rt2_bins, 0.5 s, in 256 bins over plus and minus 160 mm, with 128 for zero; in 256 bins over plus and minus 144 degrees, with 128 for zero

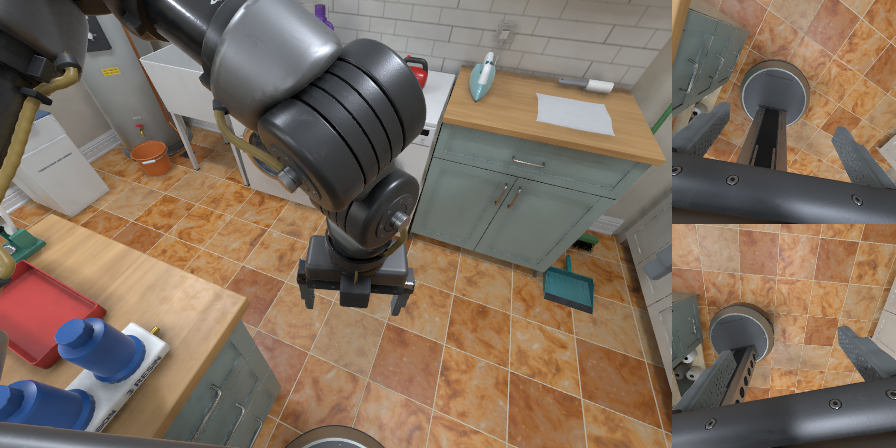R 377 -466 301, 0 0 -100, 0 -100 0, 110. L 318 -2 253, 0 0 -100, 0 -100 0, 110. Base. Head 5 49. Camera 129 5 637, 65 6 -75, 9 -100 0

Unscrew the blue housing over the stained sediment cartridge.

0 128 128 128 128 128 128 0 128 128 128 128 128 128 0 128 128 139 128 128
